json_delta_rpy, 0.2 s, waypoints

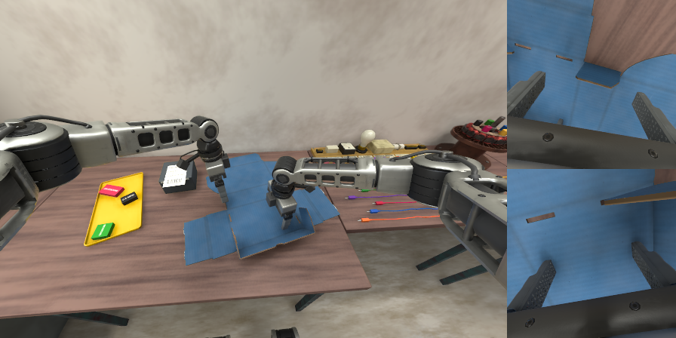R 434 -121 15, 0 -1 -100, -97 -23 0, 96. L 500 69 99, -12 -10 -99, 96 23 -14, 110. Base. Camera 118 -7 537, 72 -6 -69, -9 -100 0

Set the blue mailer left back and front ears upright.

{"right": {"position": {"x": -2.4, "y": 0.7, "z": -20.9}, "rotation": {"roll": 0.2, "pitch": 0.1, "yaw": 0.8}, "grip": 0.88}, "left": {"position": {"x": -7.4, "y": -3.6, "z": -40.5}, "rotation": {"roll": -0.6, "pitch": 2.9, "yaw": 0.0}}, "base": {"forward": 0.0, "left": -0.2, "turn_left": -0.1}}
